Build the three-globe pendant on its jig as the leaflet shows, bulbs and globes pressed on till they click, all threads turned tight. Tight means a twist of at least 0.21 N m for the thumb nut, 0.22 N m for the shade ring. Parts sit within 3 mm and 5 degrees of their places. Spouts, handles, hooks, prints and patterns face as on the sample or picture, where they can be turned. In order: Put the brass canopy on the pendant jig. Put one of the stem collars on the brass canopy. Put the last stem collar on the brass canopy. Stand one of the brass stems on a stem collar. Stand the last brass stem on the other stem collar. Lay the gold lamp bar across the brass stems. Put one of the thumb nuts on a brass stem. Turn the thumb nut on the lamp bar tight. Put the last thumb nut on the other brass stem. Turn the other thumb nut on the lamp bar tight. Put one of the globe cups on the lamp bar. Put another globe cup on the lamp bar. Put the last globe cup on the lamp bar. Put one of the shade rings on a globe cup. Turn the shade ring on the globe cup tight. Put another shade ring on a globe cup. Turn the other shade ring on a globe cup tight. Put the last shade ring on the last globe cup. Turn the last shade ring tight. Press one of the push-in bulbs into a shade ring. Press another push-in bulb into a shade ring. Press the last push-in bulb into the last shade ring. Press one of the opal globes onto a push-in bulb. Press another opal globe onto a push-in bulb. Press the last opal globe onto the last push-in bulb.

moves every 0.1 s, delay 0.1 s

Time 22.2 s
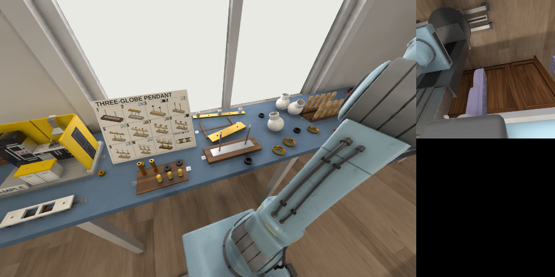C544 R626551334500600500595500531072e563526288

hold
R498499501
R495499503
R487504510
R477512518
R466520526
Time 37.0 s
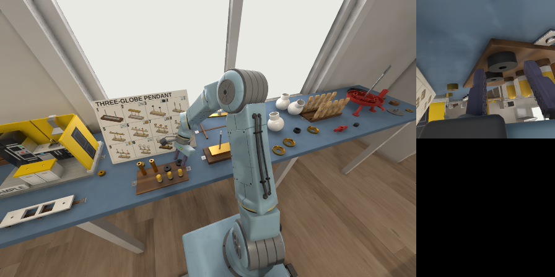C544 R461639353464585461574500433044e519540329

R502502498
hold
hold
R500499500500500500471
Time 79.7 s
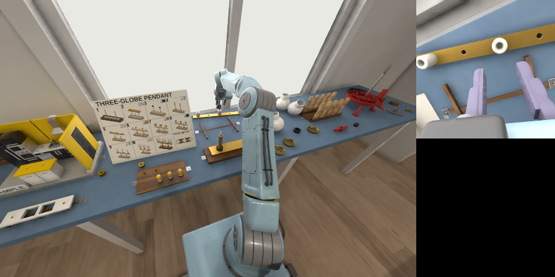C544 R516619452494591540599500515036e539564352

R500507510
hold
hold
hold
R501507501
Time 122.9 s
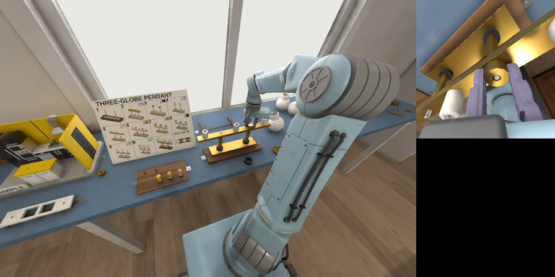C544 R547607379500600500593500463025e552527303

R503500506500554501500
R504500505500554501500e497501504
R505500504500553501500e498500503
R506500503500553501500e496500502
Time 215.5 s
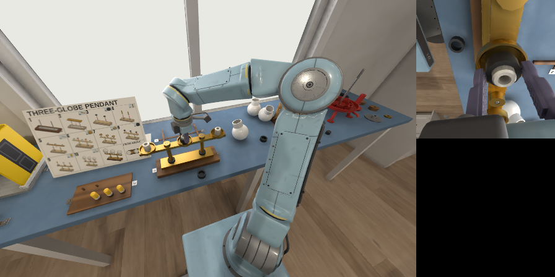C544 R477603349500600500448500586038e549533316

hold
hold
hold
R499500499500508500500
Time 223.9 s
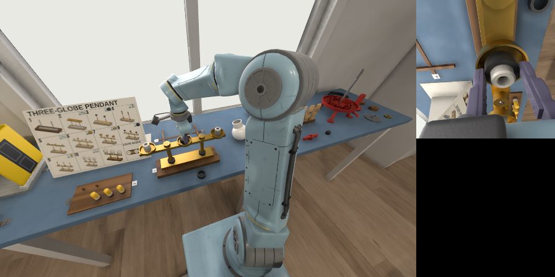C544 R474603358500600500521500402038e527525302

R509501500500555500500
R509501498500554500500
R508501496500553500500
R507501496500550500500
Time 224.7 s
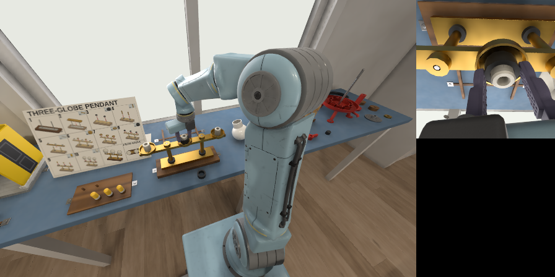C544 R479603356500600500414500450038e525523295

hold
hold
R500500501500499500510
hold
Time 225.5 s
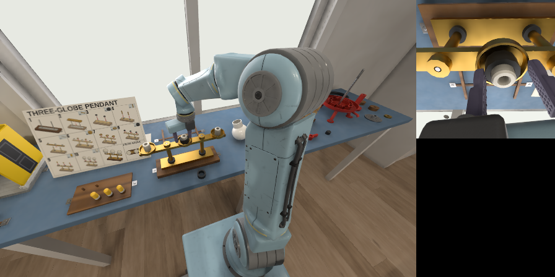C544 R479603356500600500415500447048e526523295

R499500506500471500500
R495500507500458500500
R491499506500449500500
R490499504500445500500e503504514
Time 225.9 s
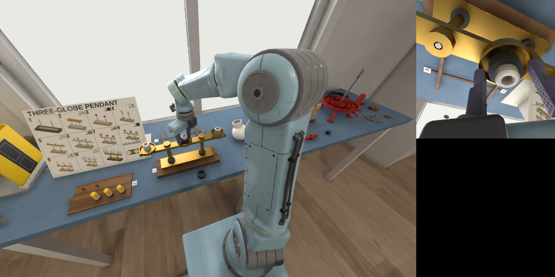C544 R477603359500600500459500409048e526524299

R489500502500445500500
R489501500500445500500
R489500497500445500500
R490500495500445500500
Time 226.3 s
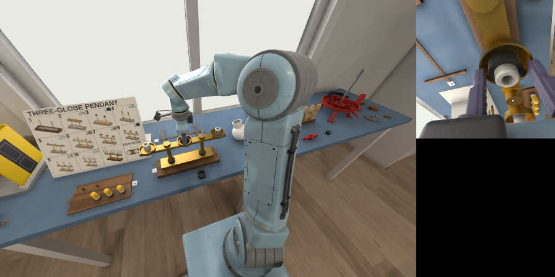C544 R473603359500600499539500408048e527526304

R491500494500444500500e505503508
R493500492500444500500e507502507
R495500491500444500500e508501504
R496500489500445500500e507501502
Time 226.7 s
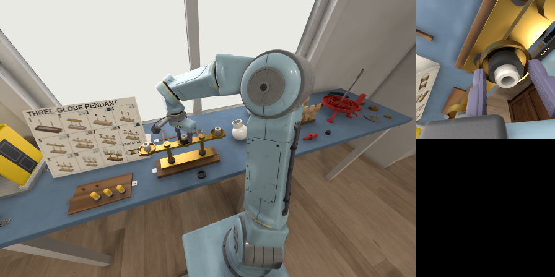C544 R470603355500600500595500468048e529527306

R499500489500445500500e509500501
R502500489500446500500e510500500
R504500489500447500500e511500501
R505500491500447500500e513501502
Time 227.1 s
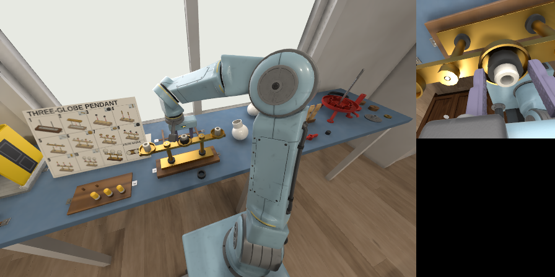C544 R470603351500600500588500547048e534527307

R507500492500447500500e514501503
R508500494500448500500e516503504
R509500496500449500500e517504507
R509500499500457500500e516505509
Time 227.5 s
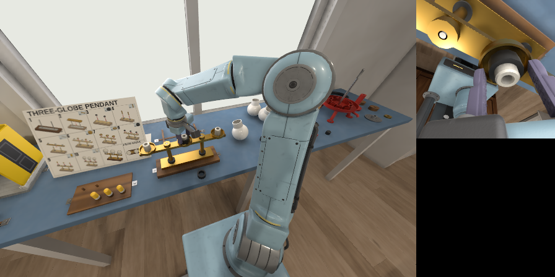C544 R473603348500600500528500596048e540528309

R506500501500469500500
R503500502500484500500
R501500502500495500470
hold
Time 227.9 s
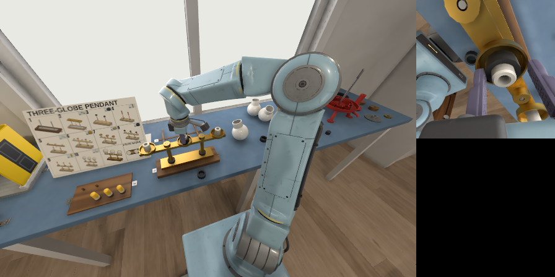C544 R475603348500600500499500600048e544529311

hold
hold
hold
hold
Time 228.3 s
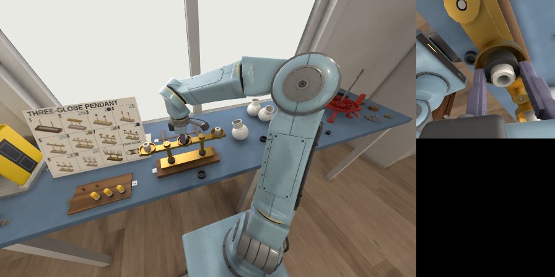C544 R475603349500600500499500600038e544529311

R500500500500502500500
R498501500500512500500
R496501501500525500500
R494501502500538500500
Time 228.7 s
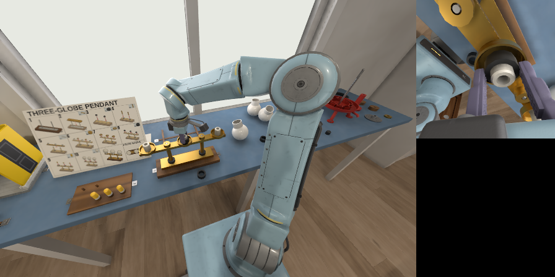C544 R474603349500600500518500598038e541528310

R493501503500549500500e485496492
R493501505500554500500e485497494
R494501507500554500500e485498495
R495501508500554500500e486498496
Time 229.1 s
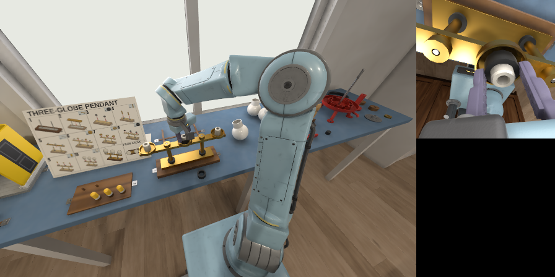C544 R471603351500600500581500559038e535527307

R496501509500555500500e488499498
R498501509500554500500e490499498
R500501509500554500500e491499498
R502501509500554500500e493499498
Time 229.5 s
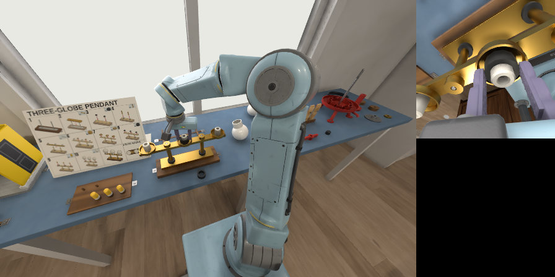C544 R470603354500600500598500481038e530526306

R504501509500554500500e494499497
R505501508500554500500e494499496
R506501506500554500500e495499495
R508501505500554500500e496498494
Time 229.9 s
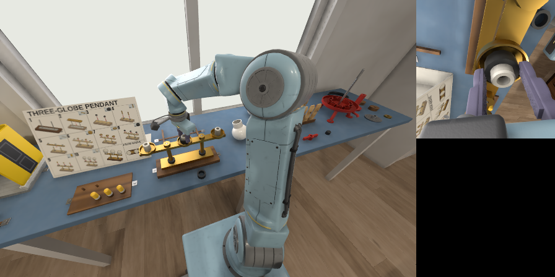C544 R472603357500600500553500415038e528526304

R508501503500554500500e497498492
R509501502500554500500e497497492
R509501500500554500500e497497491
R508501499500551500500e498497491
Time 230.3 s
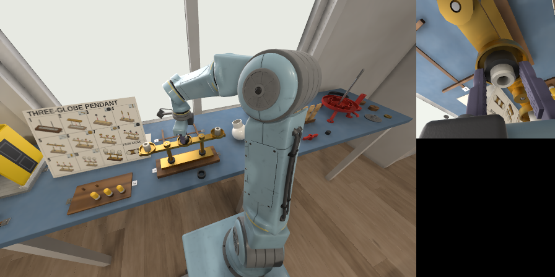C544 R476603358500600500475500403038e526524300

R506501498500541500500
R504501498500530500500
R502501499500516500500
hold
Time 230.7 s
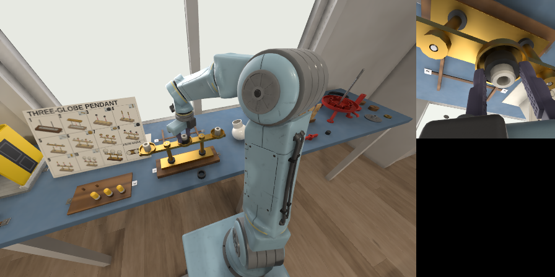C544 R478603357500600500436500423038e526524297

hold
R500500501500501500511
hold
hold
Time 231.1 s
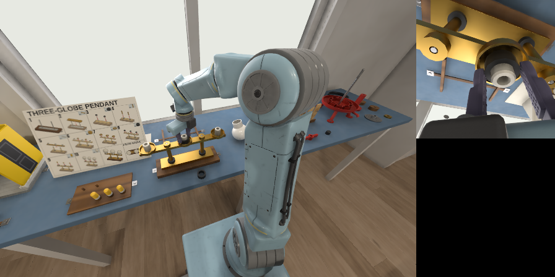C544 R478603357500600500435499424049e526524297

hold
hold
R501500501
R502500502500499500500
R502499502
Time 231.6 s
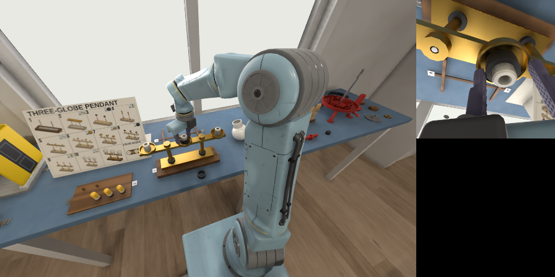C544 R478603358500600500435500424049e526524298

hold
hold
hold
R500494500500495500500
R501486499500488500500
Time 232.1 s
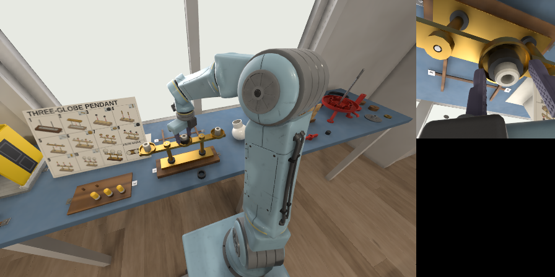C544 R479603358500600500436499423049e526524297

R502477495500476500500
R503472491500464500500
R506476486500459500500
R508484482500458500500
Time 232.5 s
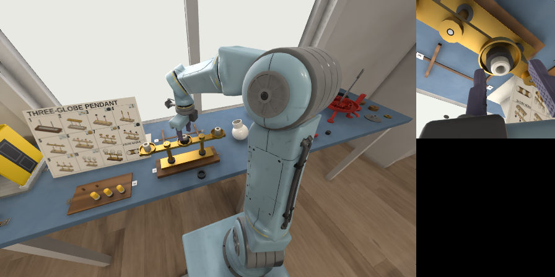C544 R480593355499600500473500404049e527522290

R509494478500456500500
R509505478500453500500
R509514479500451500500
R507520482500450500500
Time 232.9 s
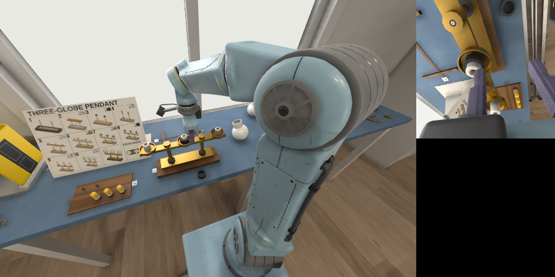C544 R484592346499600500539500408049e528520280

R506522483500449499500
R506524486500448499500
R505524487500448500500
R505525488500449500500
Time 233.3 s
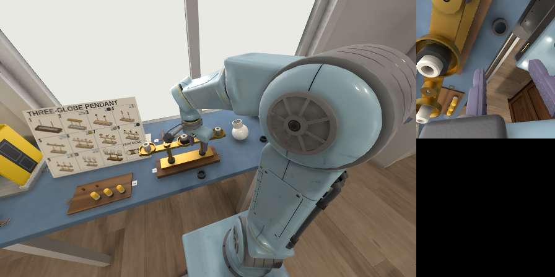C544 R486602339500600500592500461049e528520276

R505526489500449500500
R504527490500449500500
R504528490500448500500
R505530490500449500500
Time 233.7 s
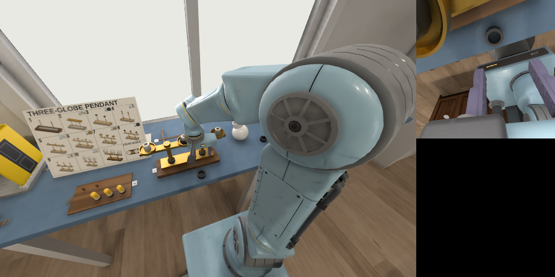C544 R488613334500600500593500537049e528520278

R505532490500451500500
R504534491501453500500
R503530492501462500500e502503522
R502524494500477500500e503504521
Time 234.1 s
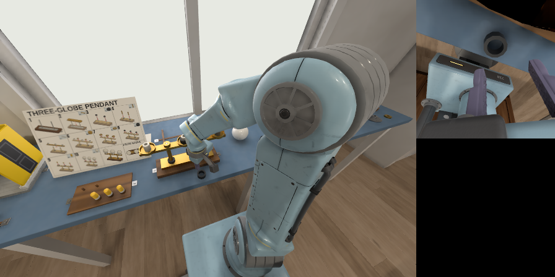C544 R490628330500600500546500589049e528521286

R501516497500490500500
R500507499500497500500
hold
hold
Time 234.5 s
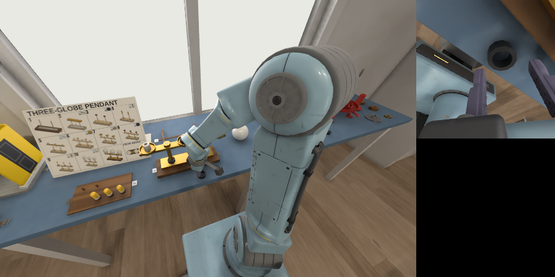C544 R490633329500600500532500595049e528522290

hold
R500504500
R500508500
R500514500
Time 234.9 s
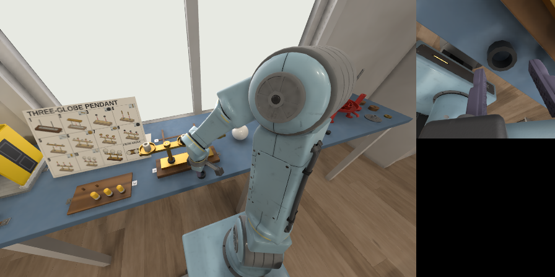C544 R490635329500600500532500595049e528522292

R500517500
R500515500
R500510500
R501505501
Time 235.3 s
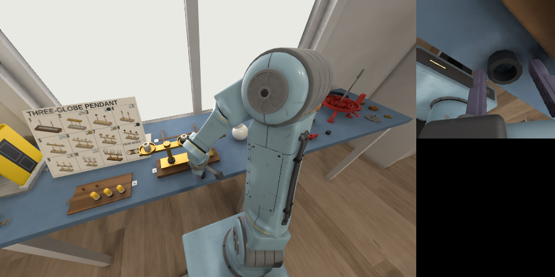C544 R491641329500600500532500595049e527524298

R501501503
hold
R500500501
hold
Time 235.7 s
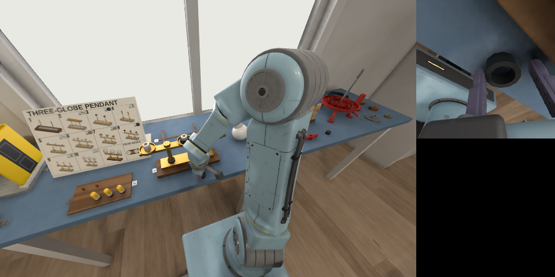C544 R491641330500600500532500595049e527524299

R500500500501500500470
hold
hold
hold
hold
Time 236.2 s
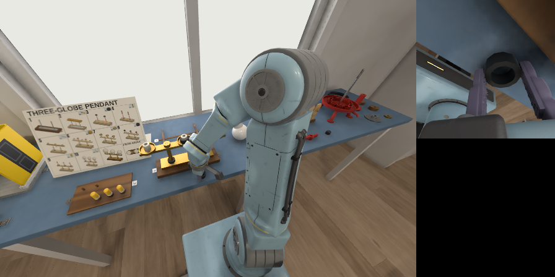C544 R491641330500600501532499595038e527524299

hold
hold
hold
R500493500
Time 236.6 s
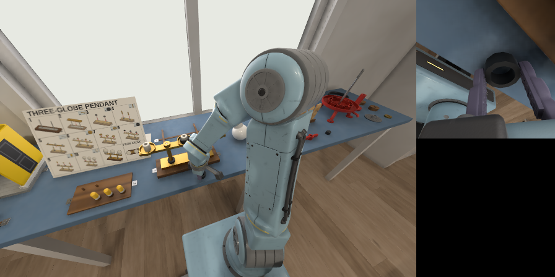C544 R491641330500600501532499595038e527524299

R500483500
R500468500
R500457500499498500500
R498455500499488500500
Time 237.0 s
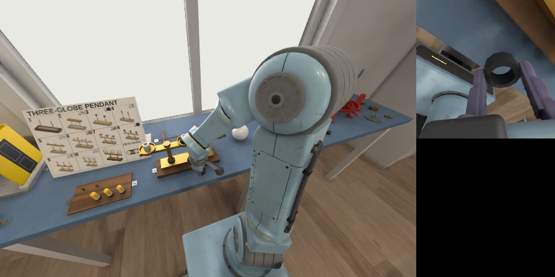C544 R491629330500600501531500595038e528521285

R497457501500477500500
R495459502500470500500
R491458503500464500500
R487460504499459500500
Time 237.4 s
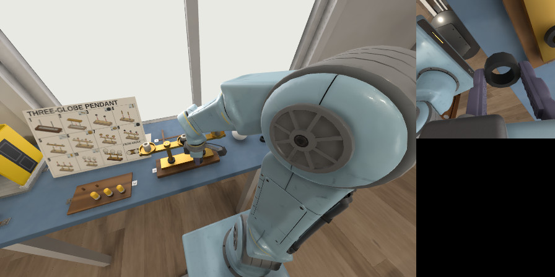C544 R488610331500600501489499599038e527519270

R483461505499456500500
R479463507500453500500
R474467508500451500500
R469472510500451500500
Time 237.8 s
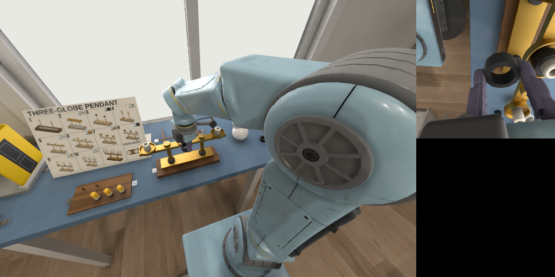C544 R479593333500600500428500569038e527519271

R464478511500451500500
R461484512500452500500
R457492513500452500500
R454501514500452500500
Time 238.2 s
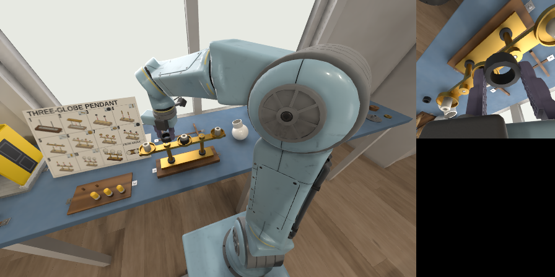C544 R462586339500600500400500503038e525521288

R454511514500455500500e484517557
R457518513500461500500
R469519510500474501500
R483516504500488501500
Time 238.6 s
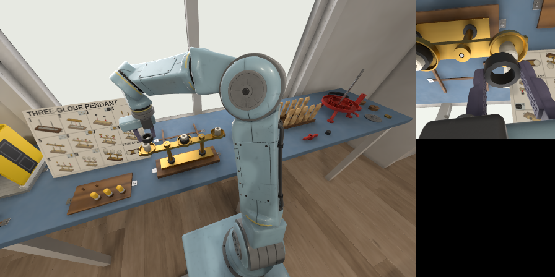C544 R445593344501600500414500450038e518529309

R494509501
R499504501
hold
R501500499500500500500
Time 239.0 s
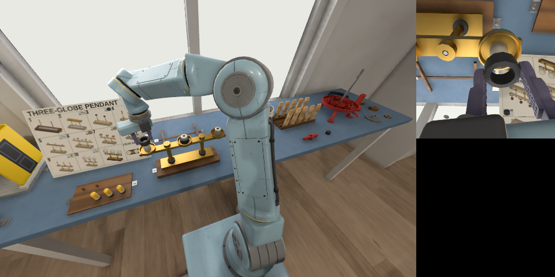C544 R443595344500600500415500447038e516530311

R500500500
R500501500
R499504500
R499508499
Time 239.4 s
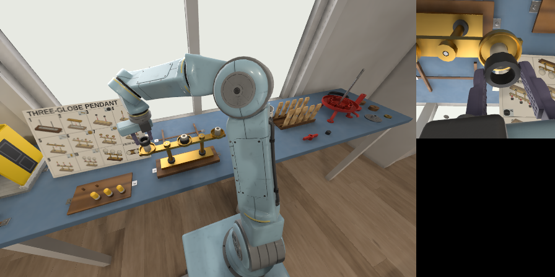C544 R443596344500600500415500447038e516530311

R500512500
R500514500
R500514500
R500511500
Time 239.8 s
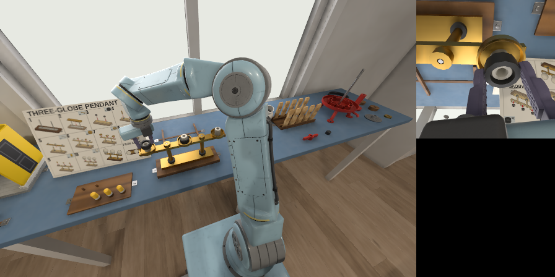C544 R443602344500600500415500447038e516531313

R500506500
R500502500
hold
hold
R501501499500512500500
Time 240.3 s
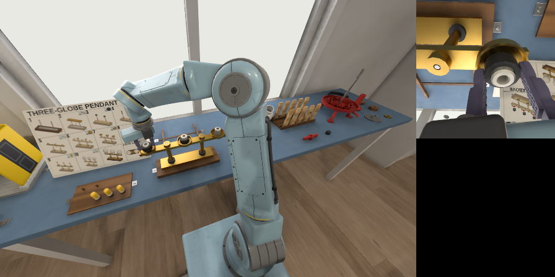C544 R443603344500600500415500447038e516531313

R502501497500526500500
R502501495500539500500
R502501493500547500500
R500501492500551500500
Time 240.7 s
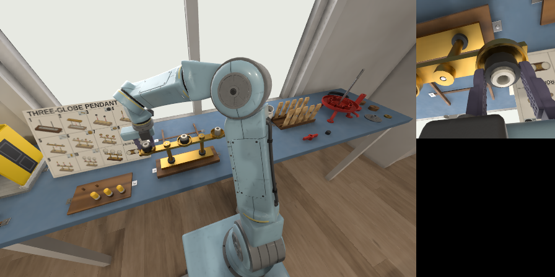C544 R444603342500600500401500488038e515529308

R498501492500551499500
R497501493500552500500
R495501494500552500500
R494501495500551500500
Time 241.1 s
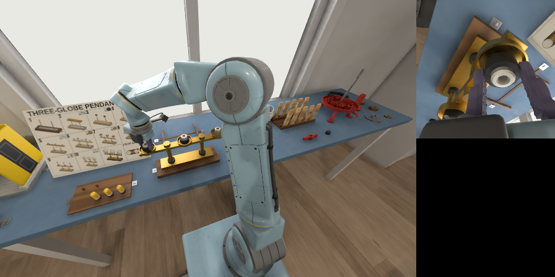C544 R443603339500600500420500560038e512528303

R493501496500551500500
R492501497499552500500
R492501499499551500500
R492501501500551500500
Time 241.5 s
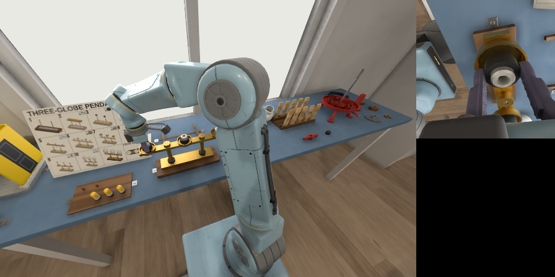C544 R440603337500600500485500599038e508528300

R492501502500552500500
R492501504499552500500
R493501505500552501500
R494501507500552501500
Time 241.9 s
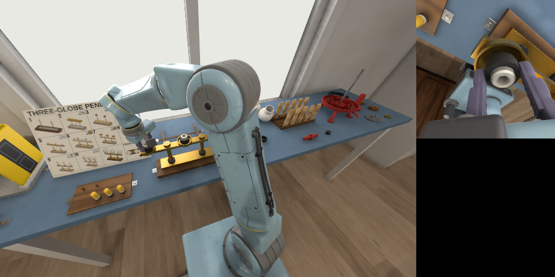C544 R437603338500600500558500581038e504528299

R495501508499553501500
R497501509500554501500
R498501510500554501500
R500501510500554501500
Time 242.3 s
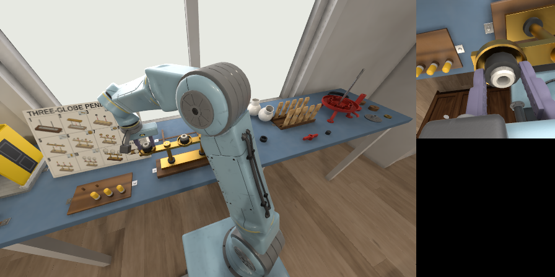C544 R435603341500600500599500515038e500530299

R502501510500555501500
R504501509500556501500
R506501508500556501500
R507501507500555501500
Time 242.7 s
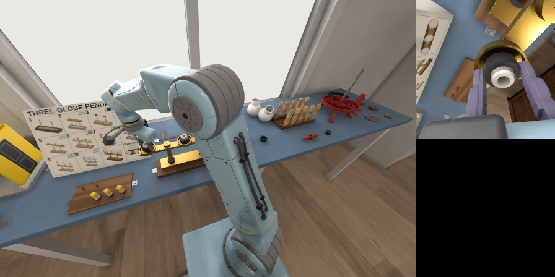C544 R436603345500600500577500436038e498530297

R508501505500554500500
R509501504500554500500
R509501502501554500500
R509501500501554500500
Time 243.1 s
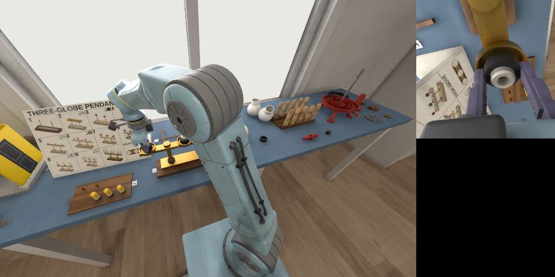C544 R439603347500600500506500400038e497529294

R509501498500552500500
R508501497500550500500e504497493
R506501496501543500500
R505501497500534500500
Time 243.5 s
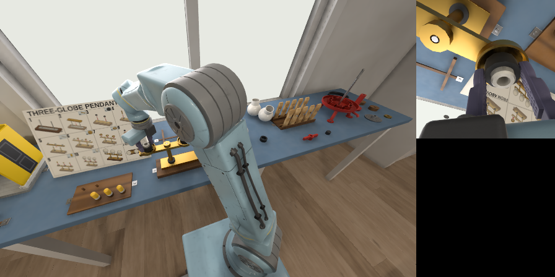C544 R442603345500600500436500423038e498528291

R503501498500519500500
R501501500500507500500
hold
hold
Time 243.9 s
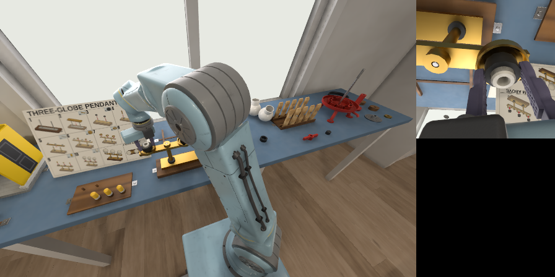C544 R443603345500600500419500442038e498528290

R501501501500499500510
hold
hold
hold
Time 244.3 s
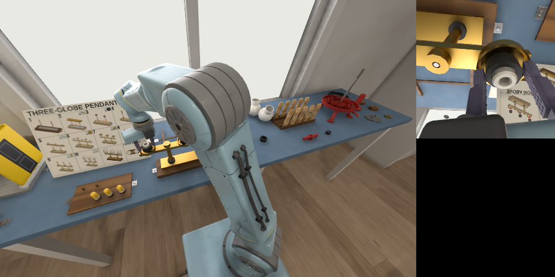C544 R443603345500600500419500441048e498528290

R500500500500499500500
R500499503500489500500
R499499505500477500500
R496499506500464500500
